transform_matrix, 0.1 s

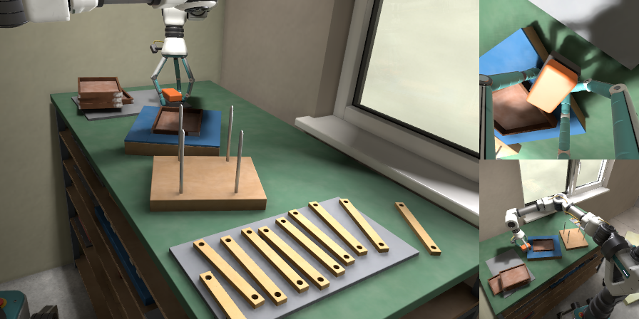R 471 -535 857, -23 -3 -97, 40 -91 -7, 36, tips 0 -40 198, 5 16 193, -4 16 193. Base. Camera -809 -496 1290, 88 -18 -44, -16 -98 8
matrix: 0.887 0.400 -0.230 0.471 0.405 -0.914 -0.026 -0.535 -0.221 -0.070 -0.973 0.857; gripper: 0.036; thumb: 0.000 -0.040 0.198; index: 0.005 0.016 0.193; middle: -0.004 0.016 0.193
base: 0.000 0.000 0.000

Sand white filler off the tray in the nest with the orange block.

matrix: 0.946 0.312 -0.083 0.500 0.316 -0.948 0.042 -0.542 -0.066 -0.066 -0.996 0.862; gripper: 0.021; thumb: 0.000 -0.006 0.190; index: -0.005 -0.008 0.186; middle: 0.003 -0.003 0.187
